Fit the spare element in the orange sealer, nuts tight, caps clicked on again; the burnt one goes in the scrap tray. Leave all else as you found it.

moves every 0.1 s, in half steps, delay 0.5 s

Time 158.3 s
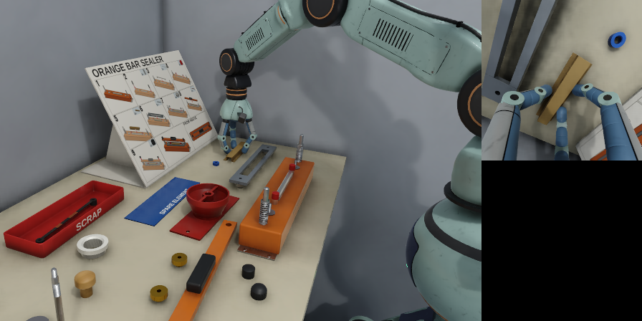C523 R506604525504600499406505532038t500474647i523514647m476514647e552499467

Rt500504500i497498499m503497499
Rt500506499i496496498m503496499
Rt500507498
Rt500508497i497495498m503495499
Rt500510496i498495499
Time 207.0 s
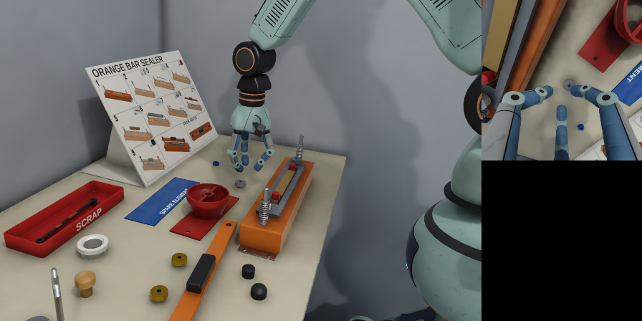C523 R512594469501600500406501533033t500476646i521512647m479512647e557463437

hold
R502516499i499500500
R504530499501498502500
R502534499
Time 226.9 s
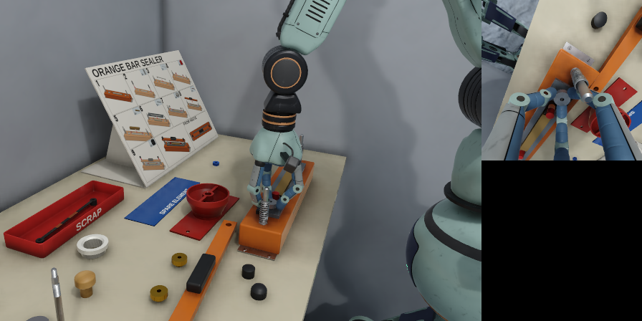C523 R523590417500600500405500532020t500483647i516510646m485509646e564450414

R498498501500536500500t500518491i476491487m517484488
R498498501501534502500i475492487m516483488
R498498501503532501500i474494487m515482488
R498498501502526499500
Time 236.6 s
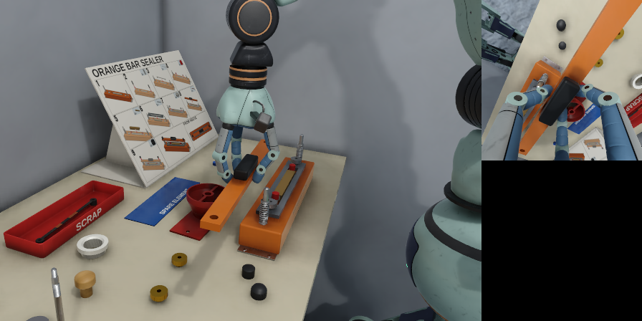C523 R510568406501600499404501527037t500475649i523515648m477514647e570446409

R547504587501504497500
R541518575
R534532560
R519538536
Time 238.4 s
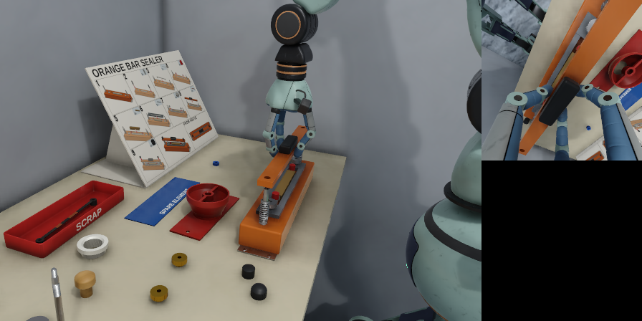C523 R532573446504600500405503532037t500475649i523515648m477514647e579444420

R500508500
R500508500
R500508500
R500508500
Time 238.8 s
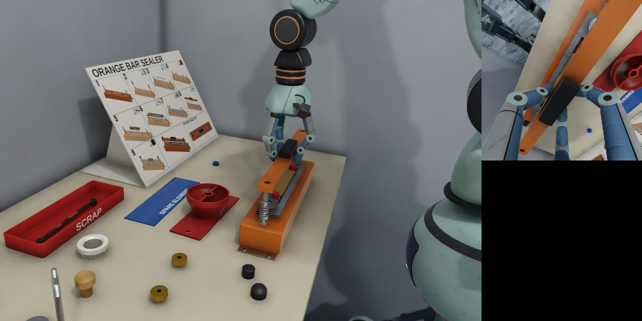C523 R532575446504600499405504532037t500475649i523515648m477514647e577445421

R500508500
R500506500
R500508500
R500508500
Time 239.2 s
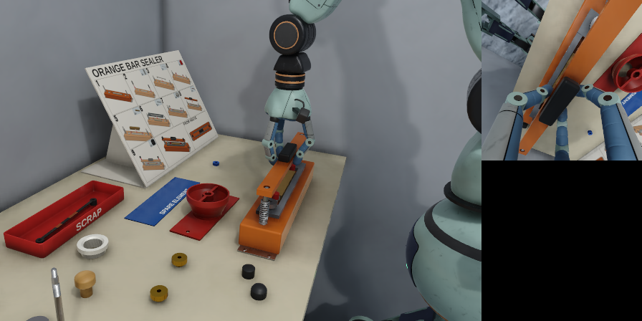C523 R532578446504600499405504532037t500475649i523515648m477514647e576446421

R500506500
hold
hold
hold
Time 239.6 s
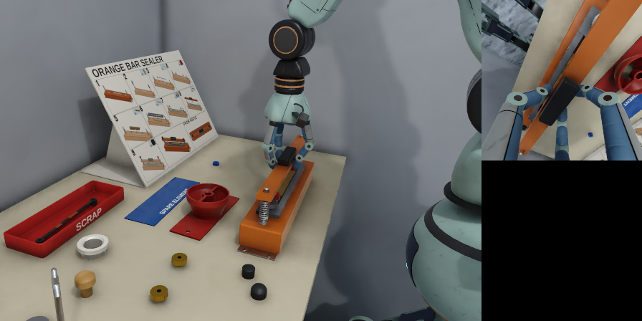C523 R532580446504600499405504532037t500475649i523515648m477514647e574447422

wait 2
Rt500505499i500499500m500499500
R500500500500502500500t500499500i499500500m501500500
Rt500498500i502501500m498501500
R500500500t500496500i504502500m496501500
R500494500t500488498i510504499m490504499
R500486500t500491497i508503499m490504499
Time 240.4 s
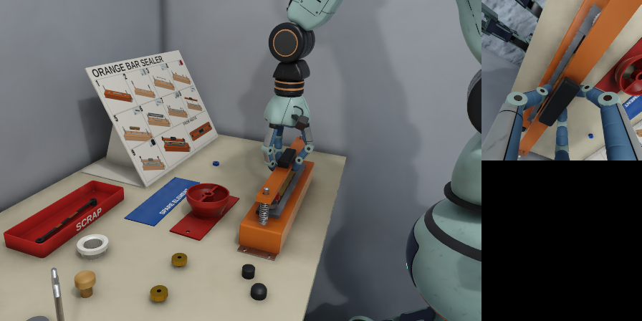C523 R532581446504600500405504532037t500475649i523515647m477514647e573447423

R500478500t500496498i502500499m495502499
R500472500t500502499m502499500
R500480500i498498500
Rm503498500
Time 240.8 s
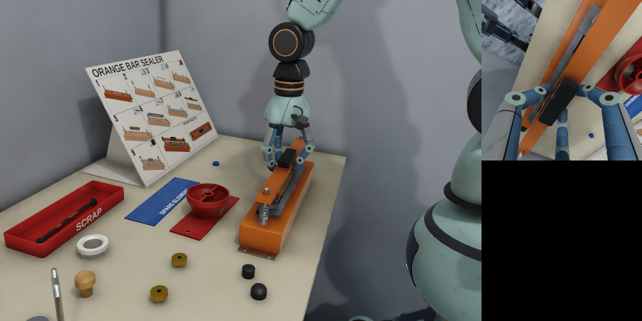C523 R532581446504600499406504533043t500471649i525517647m475516647e573447423

Rt500501500
hold
R500496500t500506500i495497500m505497500
R500474500t500502500i498499500m502499500
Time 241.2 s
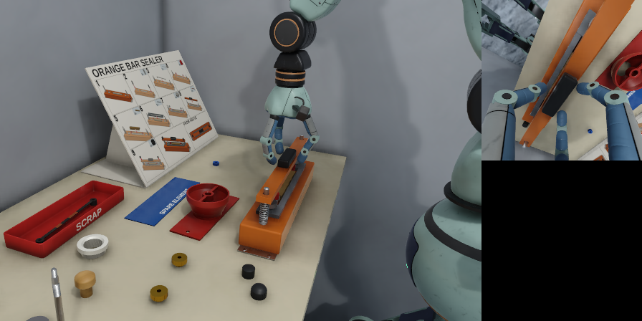C523 R532576446504600500406504533054t500465647i530518646m469518647e577445421

R502450506t500505498i494496498m506496498
R514444529t500505500i496498500m504498500
R526452557
R536468579500500500500t500503501i498499501m502499501
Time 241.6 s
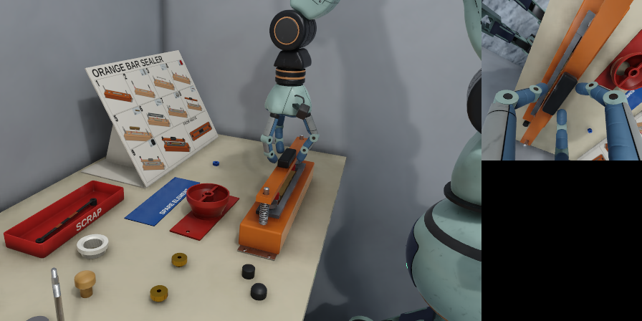C523 R532575446504600499406504533050t500467647i529517647m471517647e577445421

R540486590t500503500i496498500m503498500
R544498595501500502500t500503499i496498499m504498499
R544508595t500502500i498499500m502499500
R543518593t500503499i497498499m503498499
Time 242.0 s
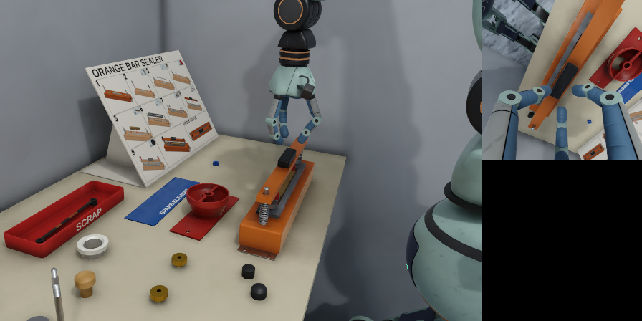C523 R534565450503600500406503533038t500473646i523513646m477513646e583442418

R542528589502500499500t500499500i501500500m499500500
R541538587503500501500t500503499i496498499m504498499
R538548584t500499501i501500501m499500501
R536562579
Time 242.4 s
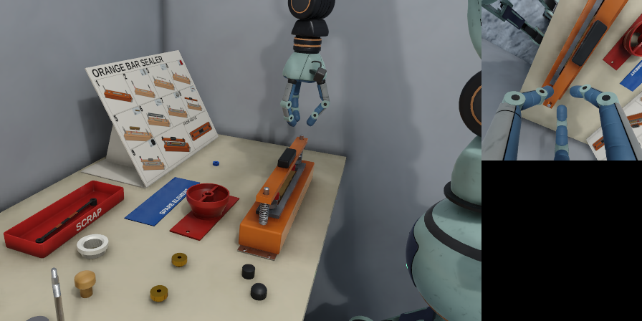C523 R543562470502600499406502533030t500477646i520512646m480512646e586442421

R530574568503500501500i502501501
R524586551
R517588536
R510578522
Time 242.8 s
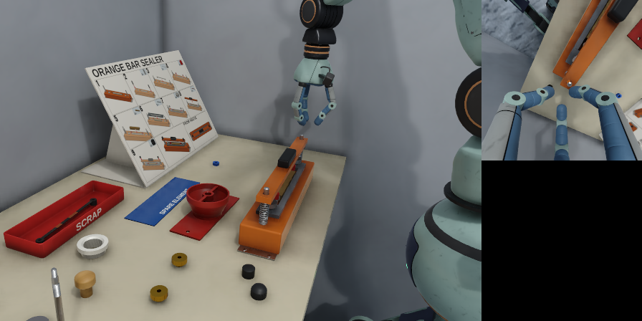C523 R552569490501600499406501533026t500479646i518510646m482511646e582446433

R505560509
R502534499
hold
hold
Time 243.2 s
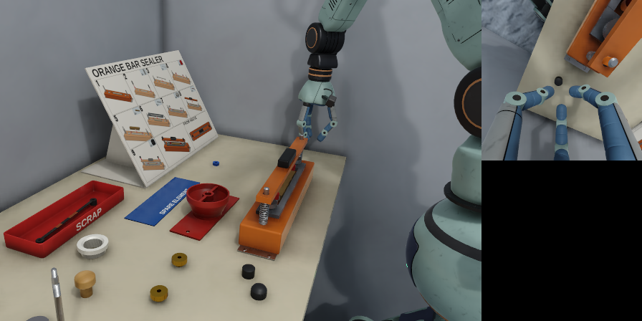C523 R558586503500600499406501533029t500478647i519511647m480511647e579456449

R500500500
hold
hold
R499516498
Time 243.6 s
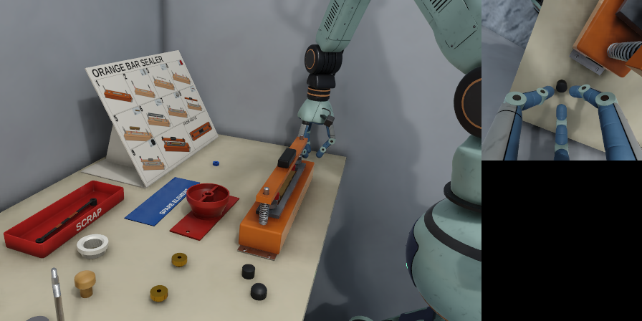C523 R559596506501600500406501533029t500478647i519511647m480511647e576463457

R501532496
R501536497
R502530499
R500516500501500502500
R500506500
hold
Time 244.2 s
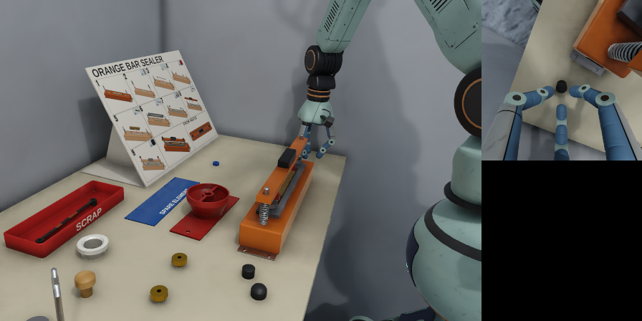C523 R559598505501600500406500533029t500478647i519511647m480511647e575464458

hold
Rt500506500i495498500m505498500
hold
Rt500506500i495497500m505498500
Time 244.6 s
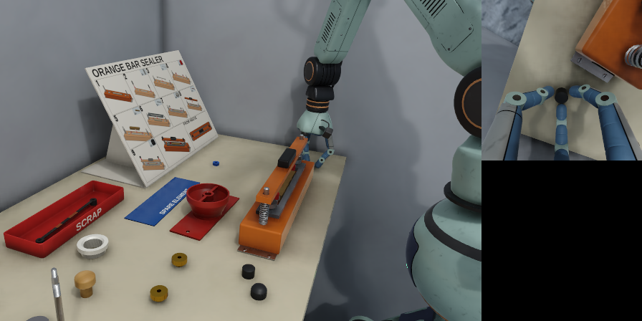C523 R559604505500600500406500533029t500478647i519511647m480511647e574468461

Rt500506500i495497500m505497500
Rt500502499i498498499m502498499
Rt500505497i493496496m507496496
Rt500509495i488493493m511493493
Rt500510495i487493493m513493493
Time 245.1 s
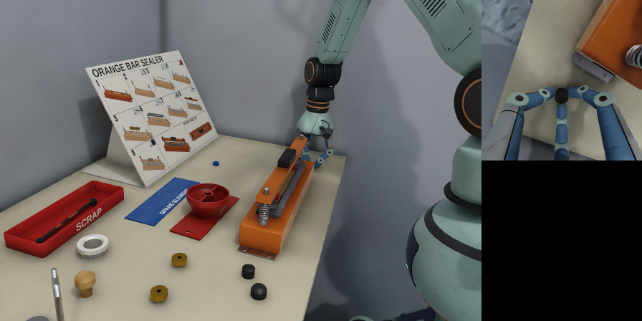C523 R559604505500600500406500533022t500482647i517510647m483510647e574468461

R500498500
R500486500m512494494
R499468498
R498446494i488492493
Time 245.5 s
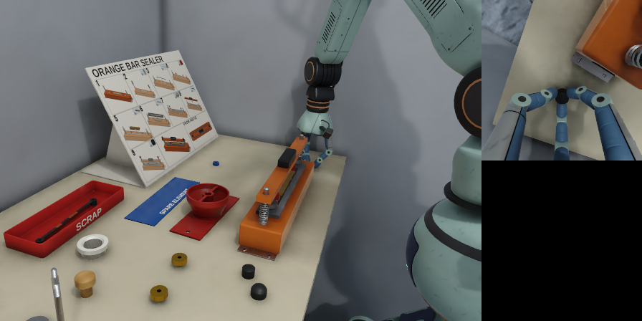C523 R559604505500600500406500533018t500484647i515509647m485508647e574468461

R492428490
R487418481
R482416472
R478420461
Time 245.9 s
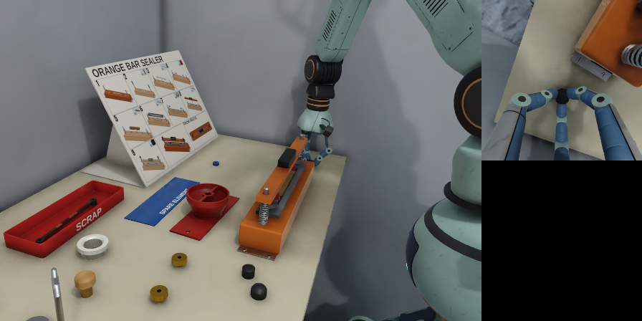C523 R559602505500600500406500533017t500484646i514509647m486508646e574467460

R471426453
R466442446
R463458443
R471484453497500499500
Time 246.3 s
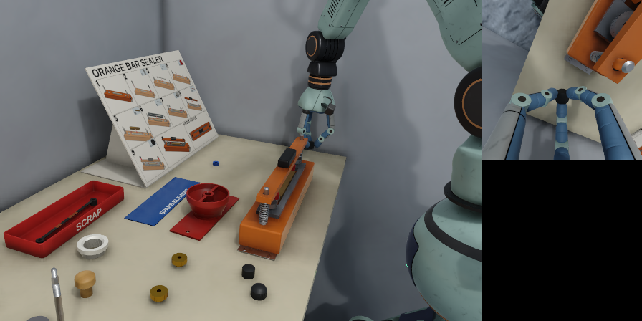C523 R557585502500600501406499533017t500484646i514509646m486508646e578458451

R481508469
R491512486
hold
hold
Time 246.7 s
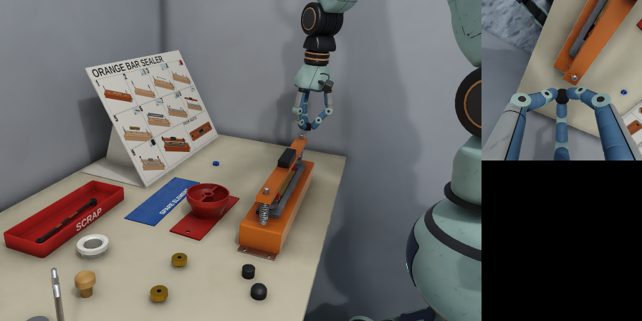C523 R550571491500600501406499533017t500484646i514509646m486508646e581449437

R500500500
hold
hold
hold
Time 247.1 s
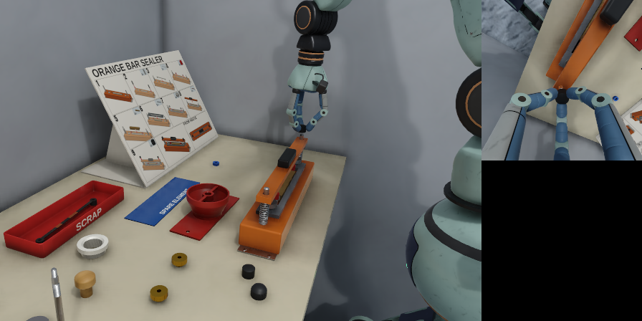C523 R547571485500600500406500533017t500484646i514509646m486508646e581447433

R502502499
R504506499
R504508499
R502510499
R500510500
R498510501
R500510500
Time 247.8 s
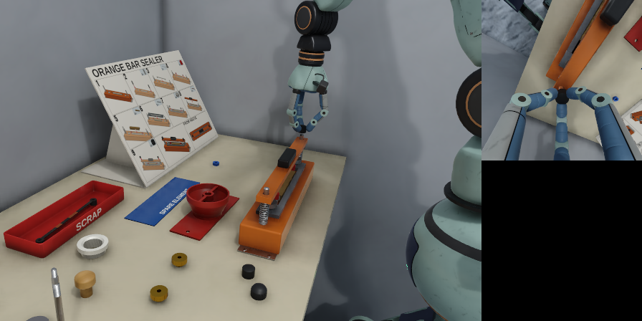C523 R547571485500600500406500533017t500484646i514509646m486508646e581447433

R500508500
R500506500
hold
hold
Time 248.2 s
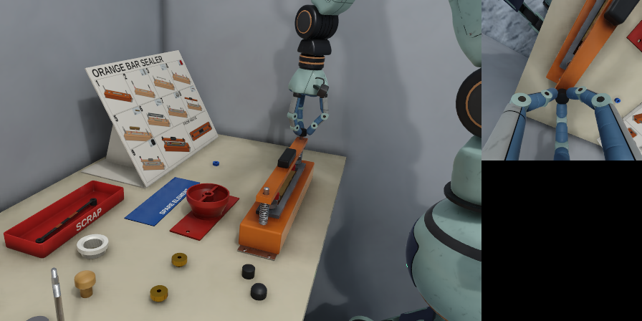C523 R547574485500600500406500533017t500484646i514509646m486508646e580448434

hold
R500502500t500514493i482490489m517491490
R500506500t500516492i479488487m520489488
R500508500t500516491m521489487
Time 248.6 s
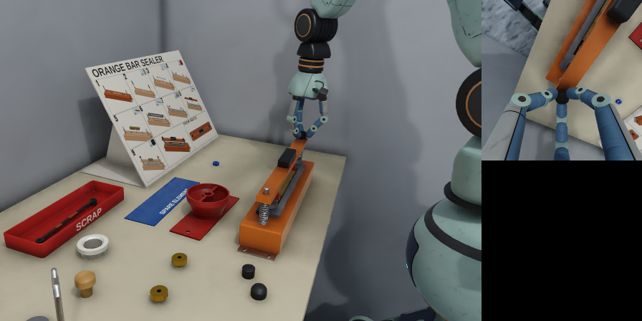C523 R547575485500600500406500533017t500484646i514509646m486508646e579449435

R500508500
R500510500i479488487
R500512500
R500512500
R500510500500500500500
hold
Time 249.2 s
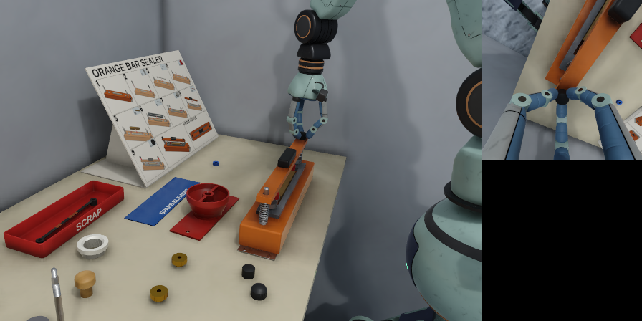C523 R547576485500600500406500533016t500485646i514509646m486508646e579449436

hold
R500504500t500507497i489493494m510495495
R500500500503500501500t500500501i499500500m501500500
Rt500498500i502501500m498501500
